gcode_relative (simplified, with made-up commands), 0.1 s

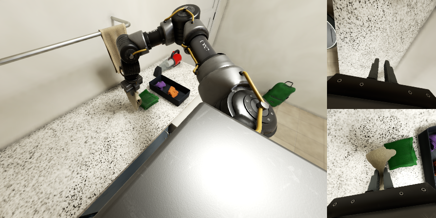R 568 -294 440, 26 -2 -96, 0 -100 3, 11. L 458 296 516, 47 -17 -87, 88 11 46, 16. Base. Head -48 52. Camera 101 -54 907, 41 -46 -79, -74 -67 0

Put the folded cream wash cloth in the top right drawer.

T1 G91 G1 X-5.6 Y-11.4 Z2.5 A0.3 B-0.7 C-0.1 S7.1
